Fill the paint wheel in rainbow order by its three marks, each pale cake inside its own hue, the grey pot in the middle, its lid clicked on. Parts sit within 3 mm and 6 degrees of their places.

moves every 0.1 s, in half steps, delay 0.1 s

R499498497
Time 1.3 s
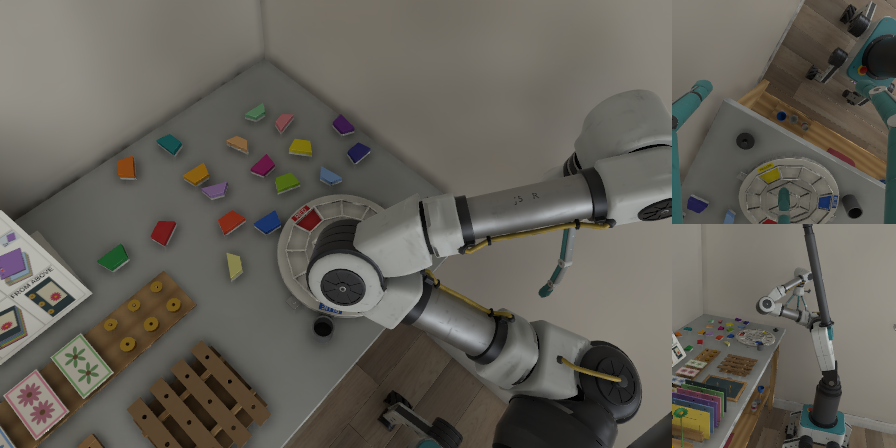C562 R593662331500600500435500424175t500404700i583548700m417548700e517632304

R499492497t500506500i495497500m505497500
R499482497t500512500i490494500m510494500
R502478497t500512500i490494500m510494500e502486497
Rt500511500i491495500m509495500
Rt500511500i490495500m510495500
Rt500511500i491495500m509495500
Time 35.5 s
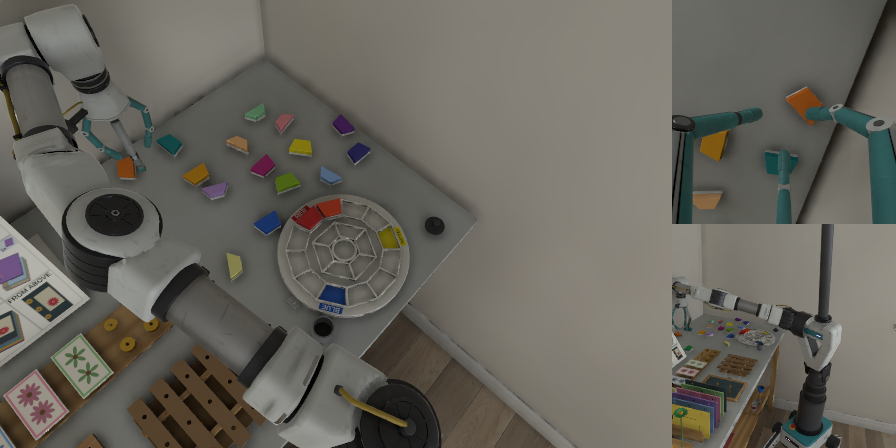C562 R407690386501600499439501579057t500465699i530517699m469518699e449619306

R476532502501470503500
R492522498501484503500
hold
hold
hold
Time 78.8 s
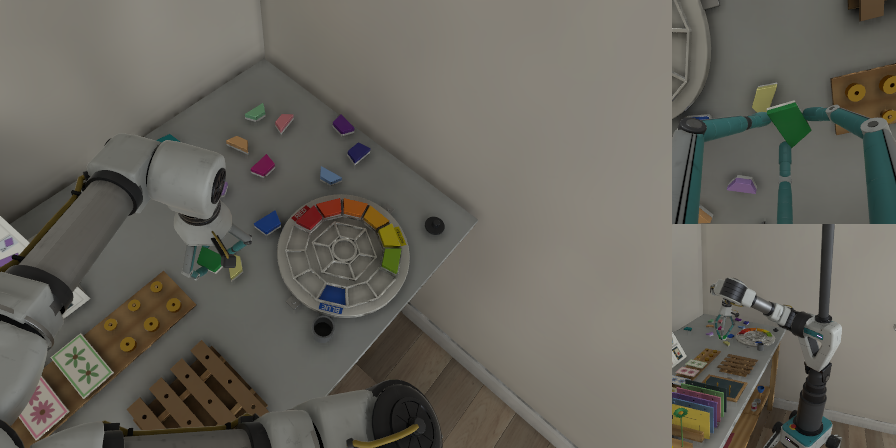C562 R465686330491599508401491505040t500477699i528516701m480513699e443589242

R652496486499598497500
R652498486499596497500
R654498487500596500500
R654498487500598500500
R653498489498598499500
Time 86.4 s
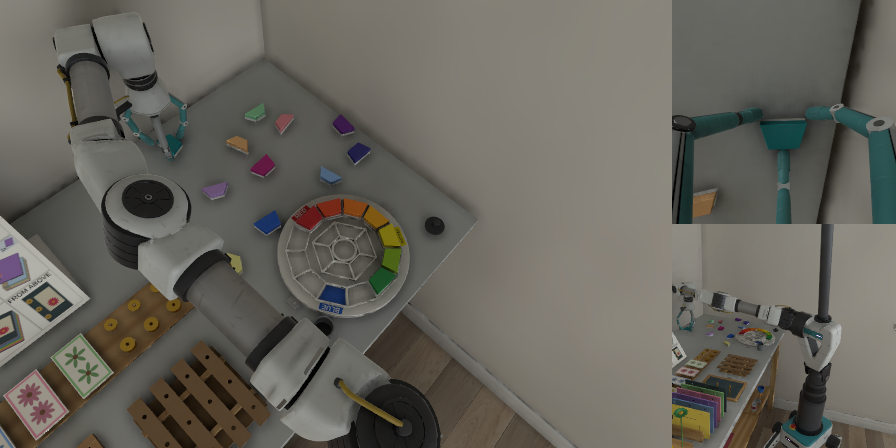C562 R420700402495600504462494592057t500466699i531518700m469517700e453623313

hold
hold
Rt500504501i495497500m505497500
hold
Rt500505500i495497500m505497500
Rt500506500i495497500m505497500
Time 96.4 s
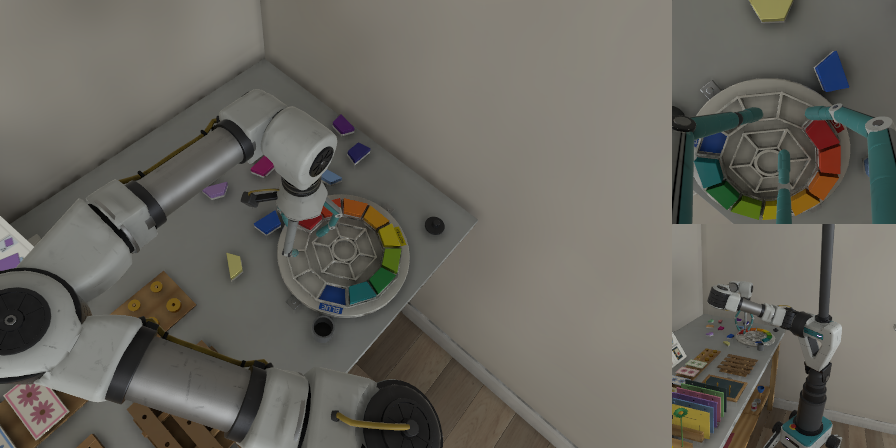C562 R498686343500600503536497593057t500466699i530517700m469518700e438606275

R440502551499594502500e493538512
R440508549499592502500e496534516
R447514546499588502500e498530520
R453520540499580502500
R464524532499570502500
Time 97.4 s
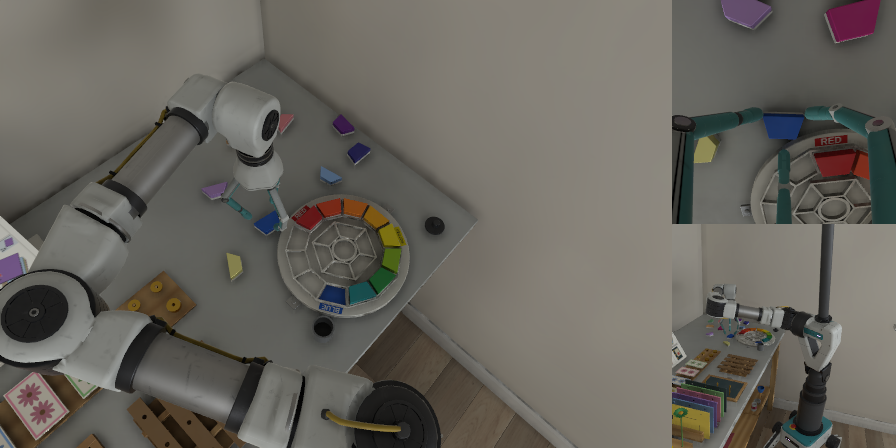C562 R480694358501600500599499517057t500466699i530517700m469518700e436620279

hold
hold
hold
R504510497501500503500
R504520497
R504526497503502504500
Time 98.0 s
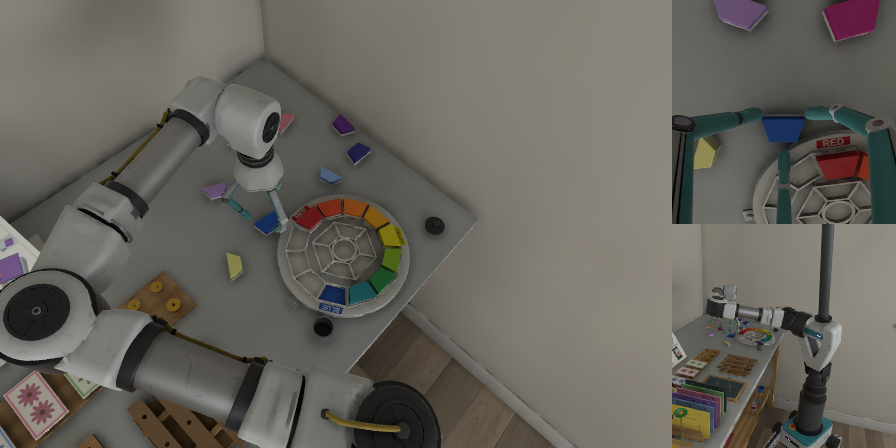C562 R480697358500600500599500515057t500466699i530517700m469518700e436620280

R503524499
R503514499
R503506499500500500500
hold
hold
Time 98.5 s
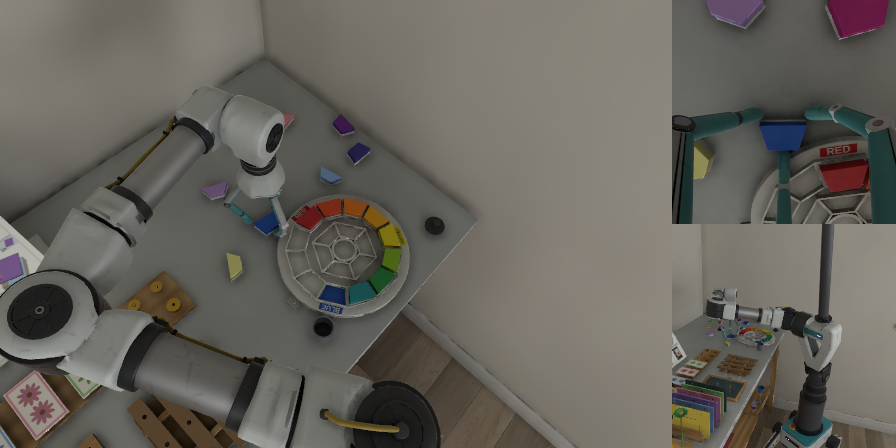C562 R480700358500600500599500515057t500466699i530517700m469518700e436622280

hold
Rt500504501i494497500m506497500
hold
Rt500505500i495497500m506497500
Rt500506500i495497500m505496500
Rt500506499m506496499
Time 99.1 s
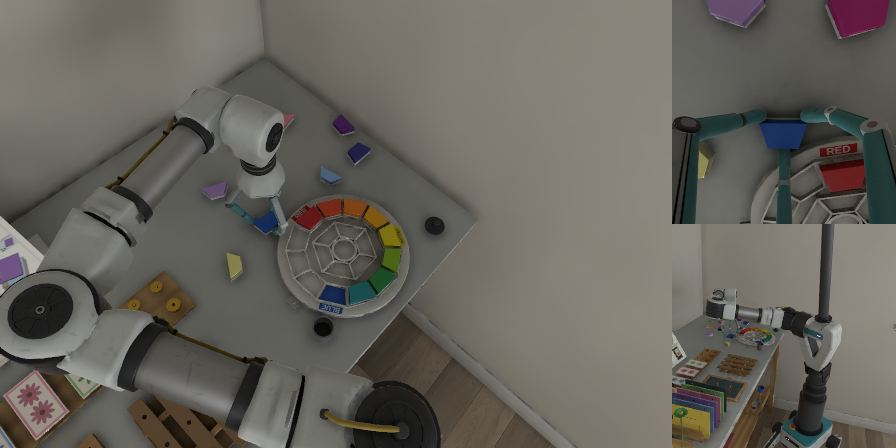C562 R480700358500600500599500515045t500471700i525513700m474515700e436622280

Rt500506499i493498499m507495498
Rt500507499i492498498
Ri492499498
Rt500506499i492500498
Ri493502499
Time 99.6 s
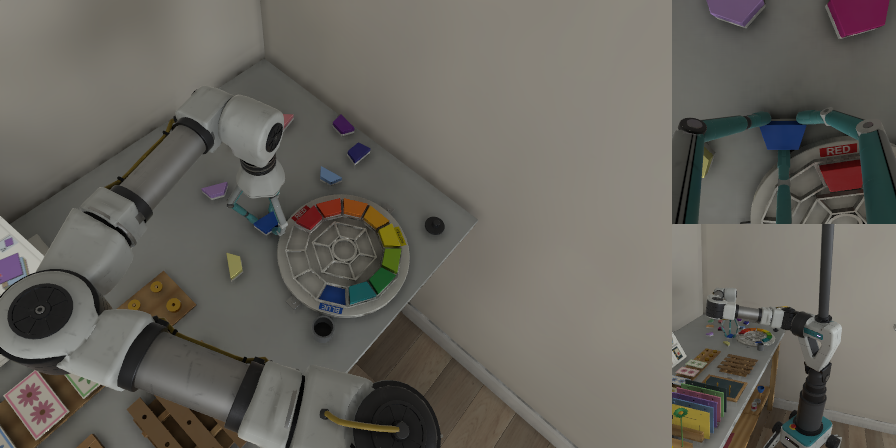C562 R480700358500600500599500515039t500476700i521511699m473515700e436622280

Rt500504499
hold
hold
R502482497500498500500
R502466497500494500500
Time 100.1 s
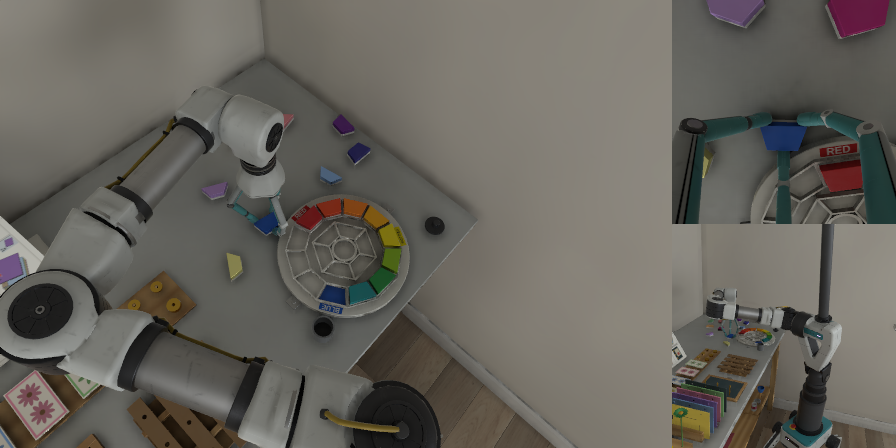C562 R480700358500600500599500515039t500477699i520513699m472515700e436622280

R507450492500476500500
R515442485500454500500
R528442470500432500500e504462489
R539446455500416500500e506456485
R551460441500408500500e504458480
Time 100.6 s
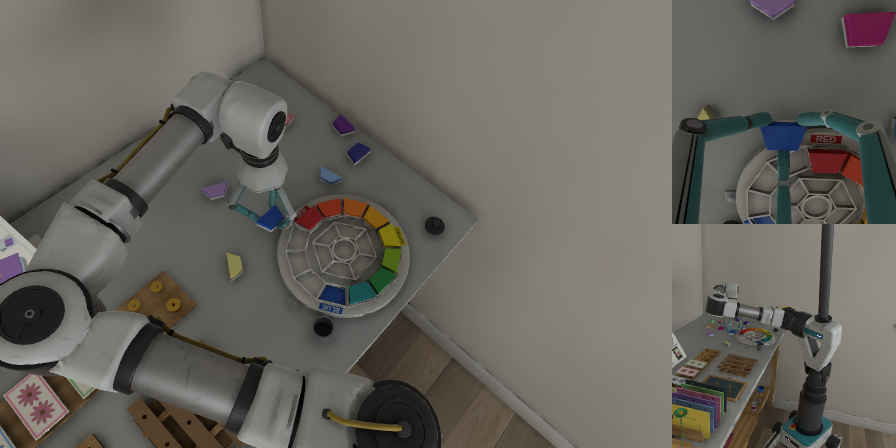C562 R484689354500600500588500547039t500477699i519513699m472515700e437615277

R558472434500404500500e504464480
R560484430498402499500e504466480
R562492429498402499500e506462481
R562496429498402499500
R562498429498402499500
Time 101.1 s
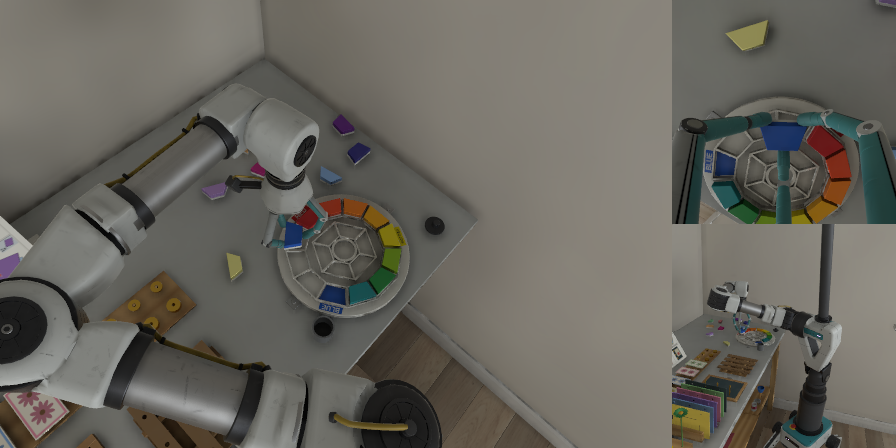C562 R496686339499600500537500593039t500477699i519513699m472515700e438606272

R562496429500402500500
R562498429500402500500
R561498428500404500500
R560498430498406499500
R554502436499412497500
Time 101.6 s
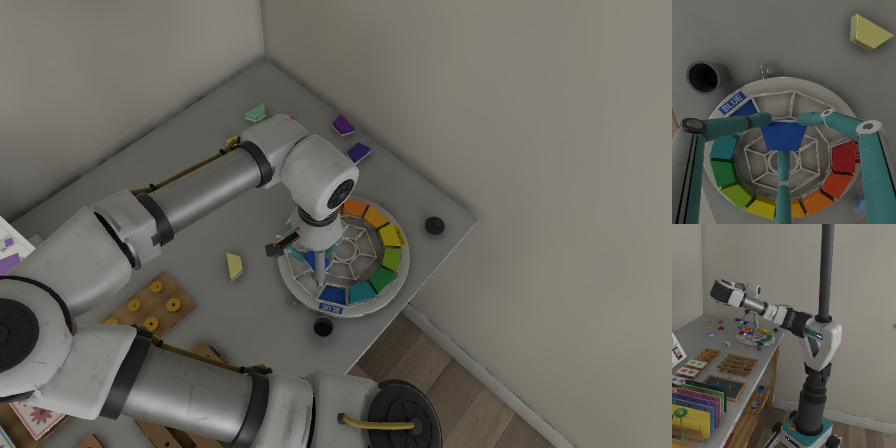C562 R508686325499600500468500595039t500477699i519513699m472515700e441595269

R549506445499422497500
R539514455499434497500
R530518466500448500500
R519520478500462500500
R510520490500476500500
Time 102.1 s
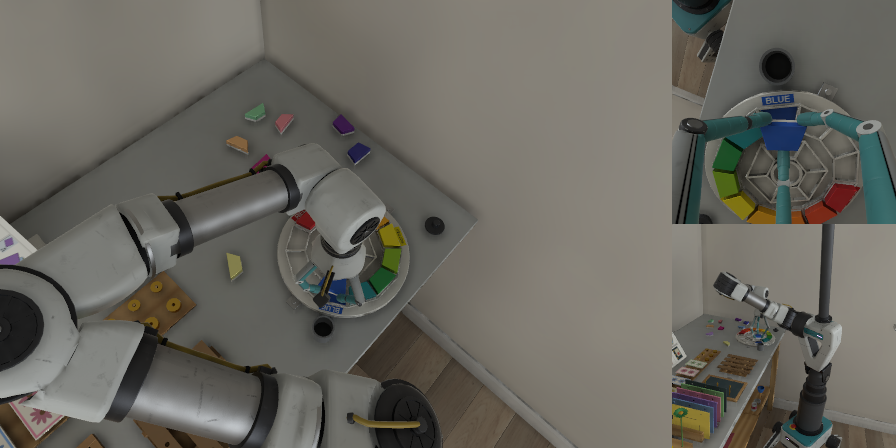C562 R515689316500600500431500572039t500477699i519513699m472515700e445588269

hold
R504506497
hold
hold
hold
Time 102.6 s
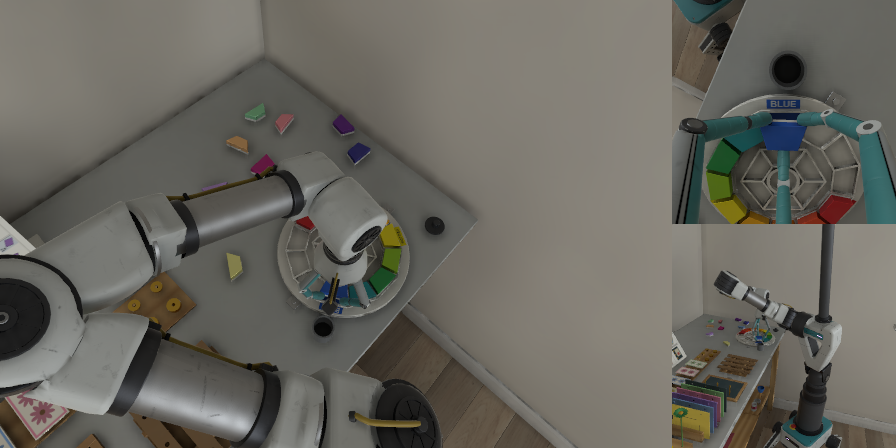C562 R516691315500600500426500567039t500477699i519513699m472515700e446587270

R503508499500498500500
R502516497500494500500
R502522497
R502520497
R504516497
R503514499
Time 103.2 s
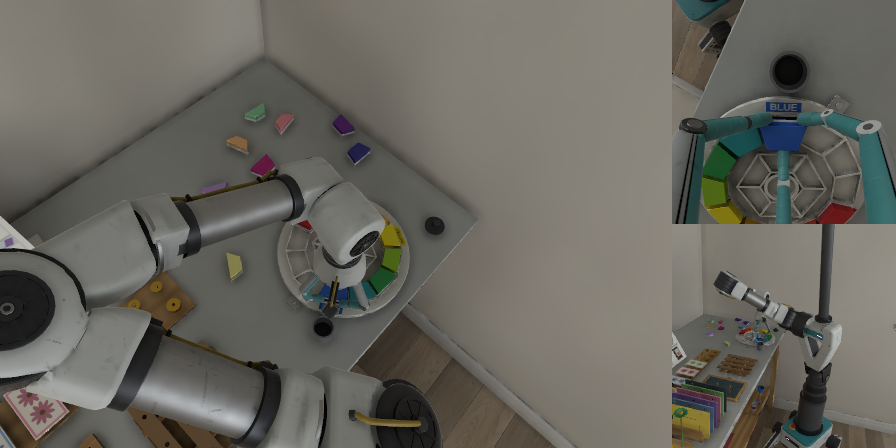C562 R516695315501600500424501565039t500477699i519513699m472515700e446588272

R503510499
R503508499
hold
hold
Rt500498500
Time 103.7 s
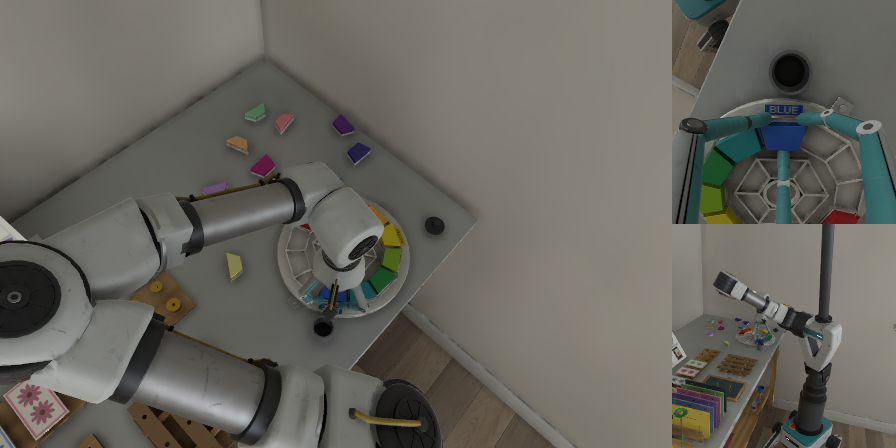C562 R516697315500600500424500565039t500477699i519513699m472515700e446588273

R503500499t500497500i496500499
Rt500496501m507496499
hold
Rt500499500i498500500m504499499
Rt500501500i500501500m500500499
R503498499t500499500i501501500m499501500
R503496499i502501500m499501500
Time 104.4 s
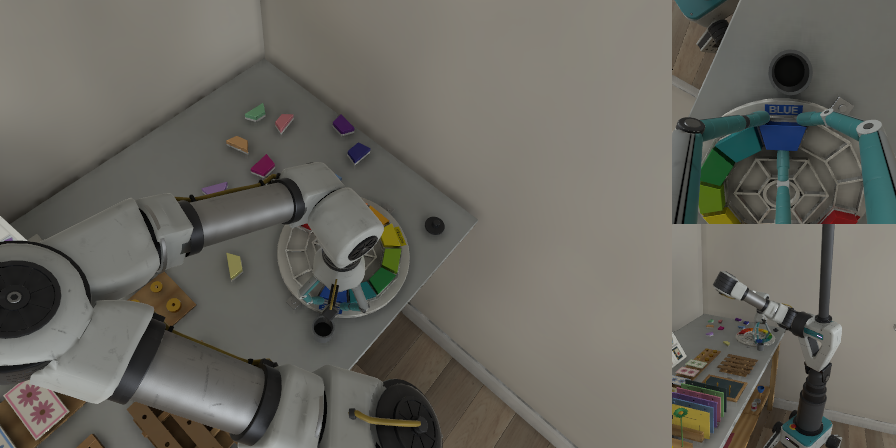C562 R516697315500600500424501565042t500475700i520513699m471516700e446588273

R503484499t500497500i502502500m498501500
R503464499500502500500t500497500i503502500m498501500
R506448517500510500500t500492500i508504500m495503500
R511440550500522500500m498502500
R518450590500536500500m501500499
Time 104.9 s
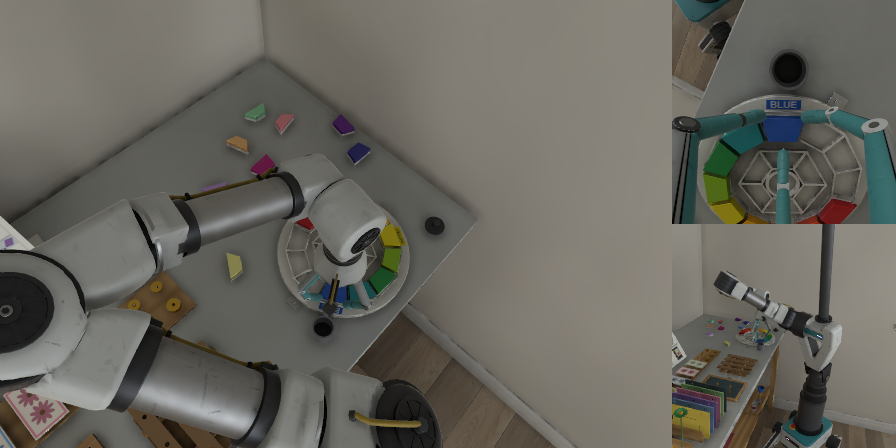C562 R516690318500600500427500569056t500466700i528517699m467518700e446587272

R525468624500546500500i502501500e522514597
R528486646502550501500e531524620
R531496654502552501500m501500500
R531498657502552501500
R530498656502552501500
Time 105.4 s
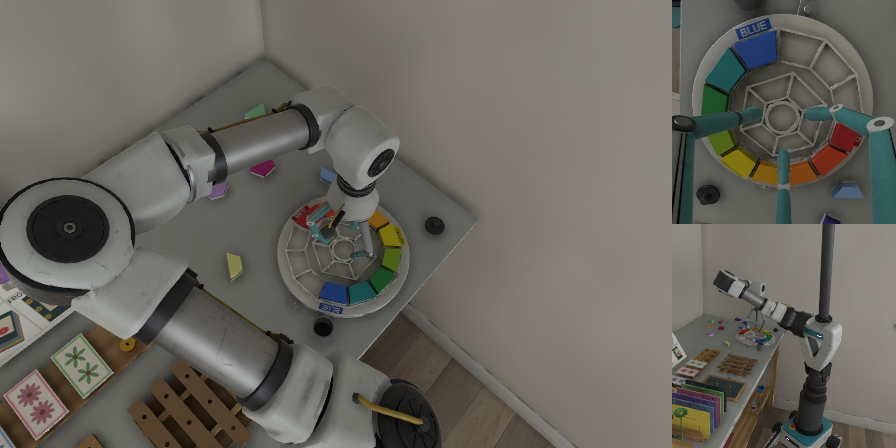C562 R522686347500600499455501589057t500465700i530518699m469517699e452592296

R530498656502552501500
R530498656502554501500
R528498655502554501500
R527498653503552499500e568546595
R528502644503548499500
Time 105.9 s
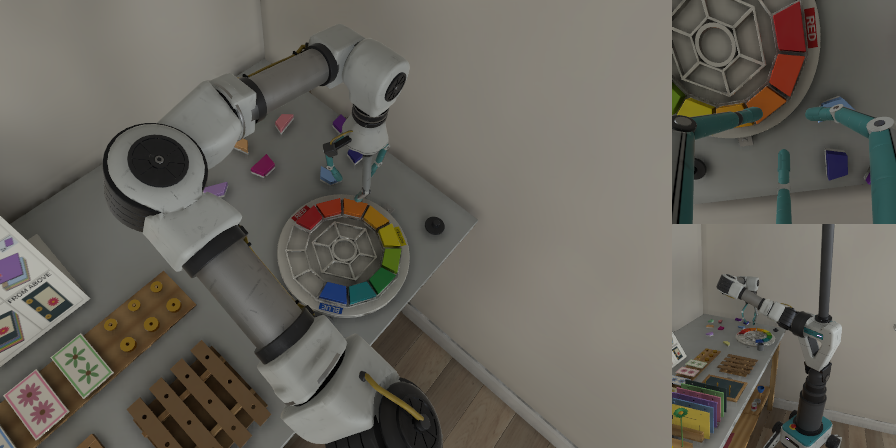C562 R527686377500600498489502599057t500465700i530518699m469518699e462600314

R525510628504544500500
R521522606504538500500
R516532582503532502500
R511536554502524501500
R507534529502516501500
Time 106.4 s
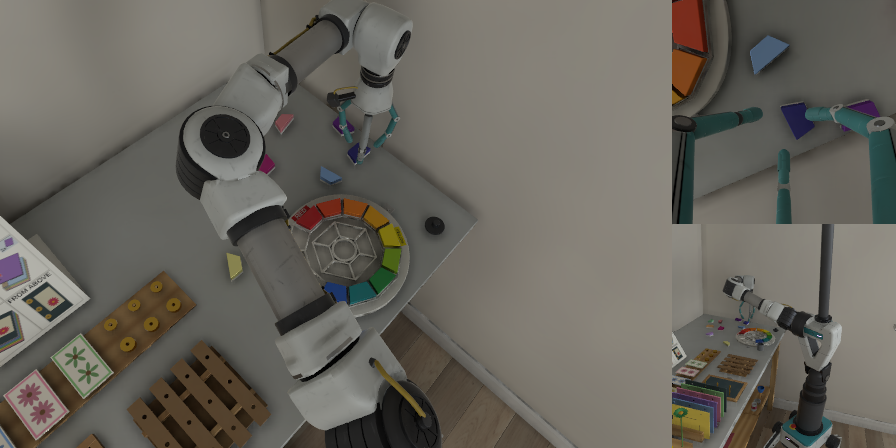C562 R531691401500600499518501598057t500465700i530518699m469518699e475610330

R505526512
hold
hold
hold
hold
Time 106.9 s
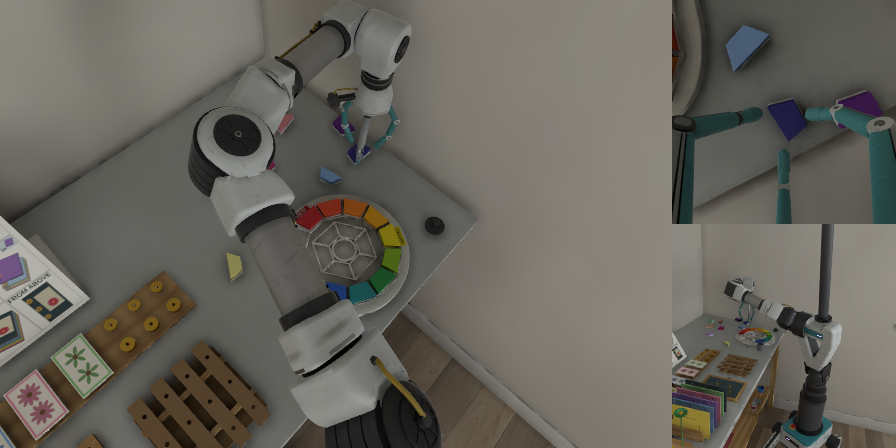C562 R532695404500600499523501597057t500465700i530518699m469518699e478613333

R502508497502502501500
R502520497
R502526497
R501524498
R501514498
hold
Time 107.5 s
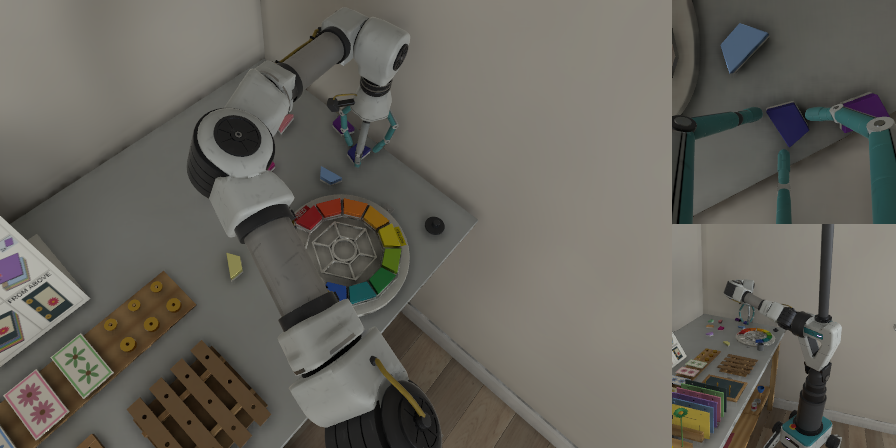C562 R531699404500600500524500597057t500465700i530518699m469518699e478614333

hold
R504498497
hold
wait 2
Rt500505500i496497500m505497500
hold
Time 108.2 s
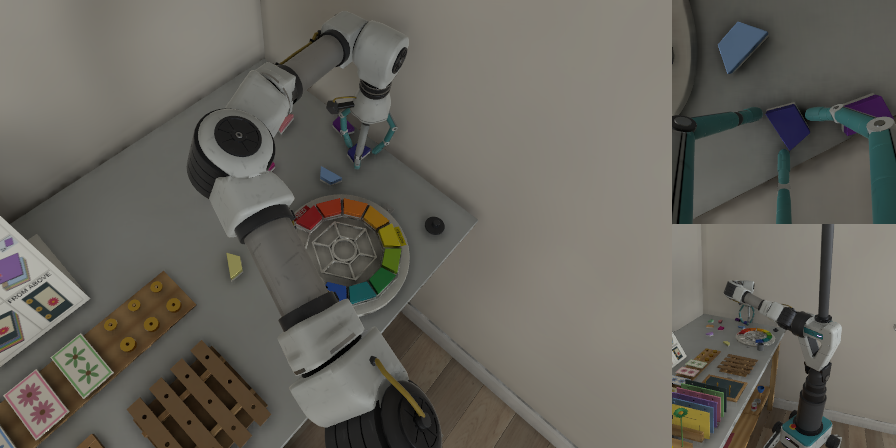C562 R531700404500600500524500597055t500466700i529517699m471517699e478614333

Rt500505500m505497500
Rt500505500i496497500m505497500
Rt500505500m505498500
Rt500506500i496498501m505498500
Rt500506500m505498500
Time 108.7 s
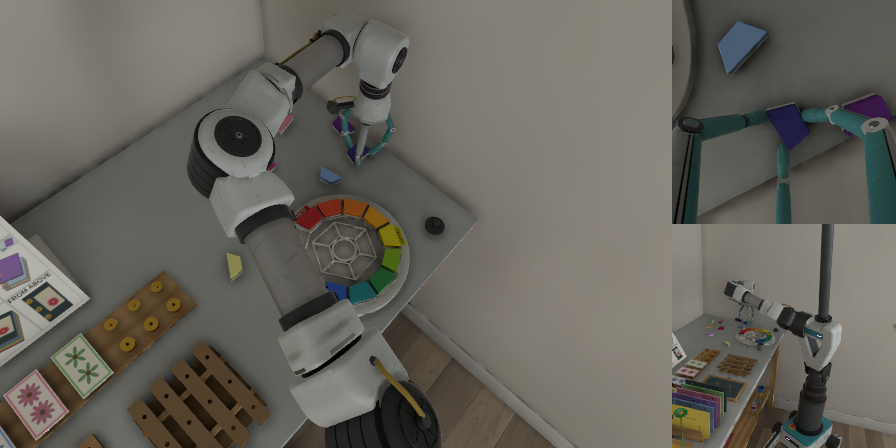C562 R531700404500600500524500597043t500473700i526515700m476513700e478614333

Rt500507499i495497500m506498500
Rt500506498i493496498m506499499
Rt500503498m506500498
Rt500500499m504501499
hold
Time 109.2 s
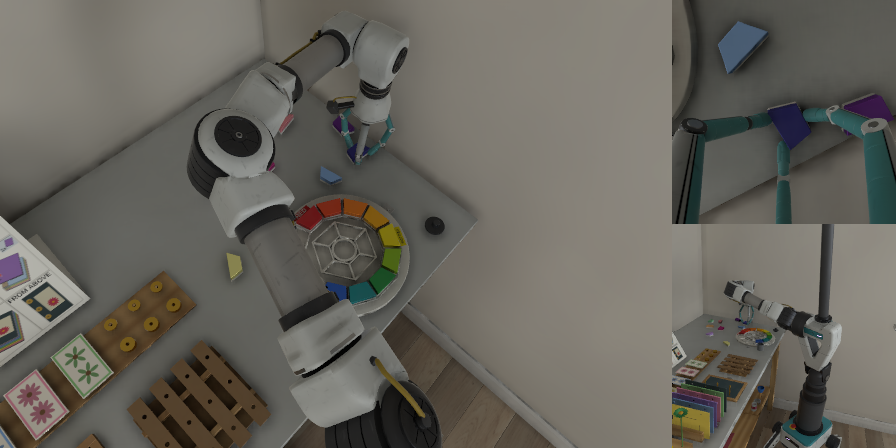C562 R531700404500600500524500597038t500478699i527516701m480511699e478614333

hold
R501482498
R500464496500504500500
R495440481501518498500
R489426457500536500500e472474473
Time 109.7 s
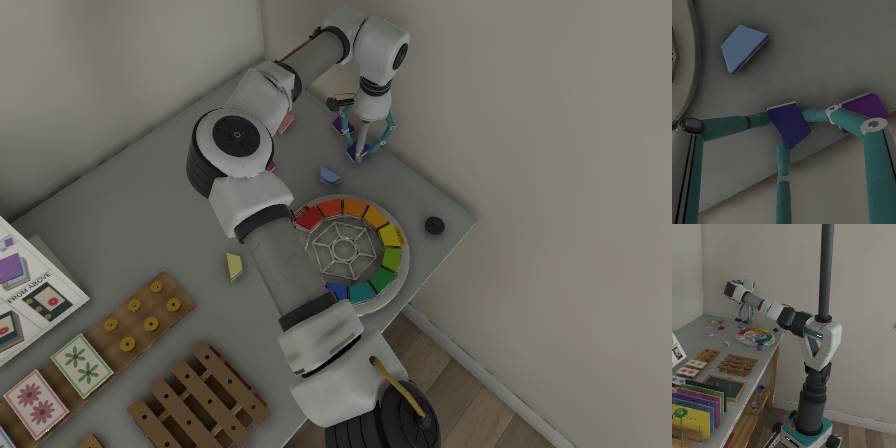C562 R531697404500600500525500597039t500477699i527515700m479511700e477613332

R476432420500554500500e449462451
R466446385500566500500
R456470361498572499500
R453484350498574499500
R452496347497576501500
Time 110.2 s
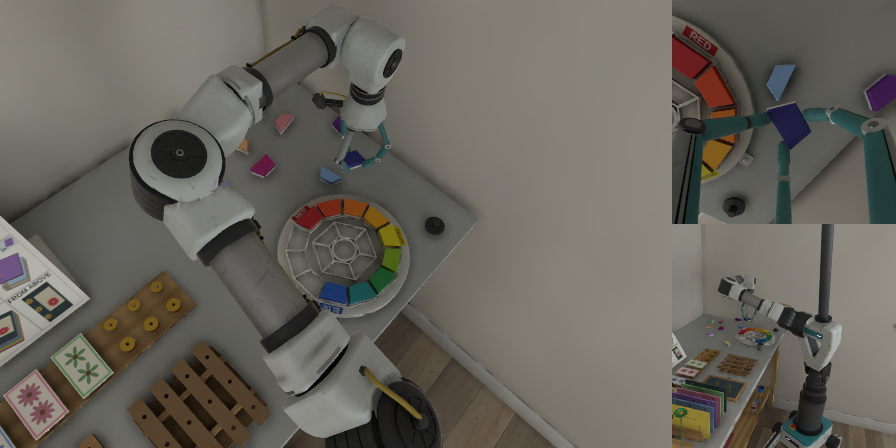C562 R525686384500600501562499578039t500477699i527515700m479511700e465606320

R453498346497576501500
R451500345497576501500e424502389
R453498346497576501500
R454498348497576501500
R456498354497574501500
